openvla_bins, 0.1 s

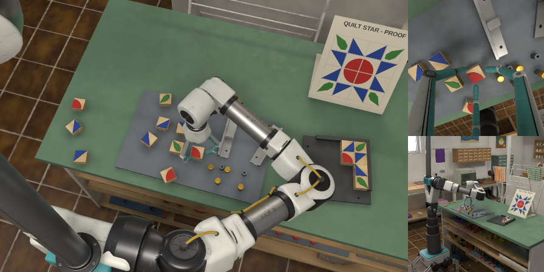R -21 47 1393, 0 41 91, 32 86 -39, 53, tips 0 -33 199, 28 16 199, -29 17 199. Base. Camera 1333, 0 -41 -91

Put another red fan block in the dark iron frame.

128 129 129 128 128 128 51 128 126 128 129 129 128 127 129 128 128 128 128
